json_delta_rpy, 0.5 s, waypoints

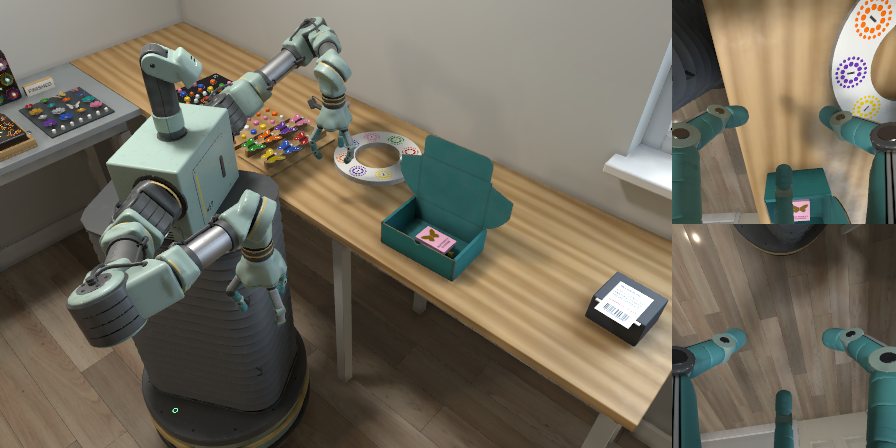R 331 -280 160, 0 0 -100, 96 30 0, 79, tips 0 -48 147, 41 24 147, -41 23 146. L 330 278 160, 0 1 -100, 7 100 1, 73, tips 0 45 147, 39 -22 146, -38 -22 146. Base. Camera 676 -961 1032, -20 72 -66, 97 25 -3

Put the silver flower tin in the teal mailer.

{"right": {"position": {"x": -0.2, "y": 0.6, "z": 0.2}, "rotation": {"roll": -0.1, "pitch": 0.0, "yaw": 0.0}, "grip": 0.55, "thumb": {"thumb_x": 0.0, "thumb_y": -0.9, "thumb_z": 0.0}, "index": {"index_x": -0.1, "index_y": 0.0, "index_z": 0.1}, "middle": {"middle_x": -0.3, "middle_y": 0.1, "middle_z": 0.0}}, "left": {"position": {"x": -39.3, "y": 171.3, "z": -13.3}, "rotation": {"roll": -0.3, "pitch": 0.2, "yaw": 7.4}, "grip": 0.62, "thumb": {"thumb_x": 0.0, "thumb_y": 7.0, "thumb_z": 0.0}, "index": {"index_x": 6.0, "index_y": -4.0, "index_z": 0.0}, "middle": {"middle_x": -7.0, "middle_y": -4.0, "middle_z": 0.0}}, "base": {"forward": 0.0, "left": 0.1, "turn_left": 0.0}}
